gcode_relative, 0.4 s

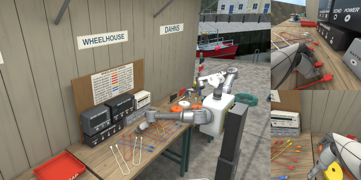R 491 -352 253, 18 38 -91, 90 -43 0, 71, tips 9 -10 133, 17 108 136, 7 47 81, -11 44 71. L 748 183 16, 65 1 -76, 2 -100 0, 14, tips 15 -30 134, 16 -73 136, 7 -47 80, -11 -43 71. Base. Camera -377 1441 1168, 62 -69 -38, -75 -66 -3

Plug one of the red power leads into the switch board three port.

T1 G91 G1 X0.3 Y0.0 Z-0.1 A0.0 B0.0 C0.0 S71.5
T2 G91 G1 X-0.3 Y0.3 Z0.2 A-0.2 B0.1 C0.3 S17.8
T2 M100 (thumb) -0.2 1.9 0.4
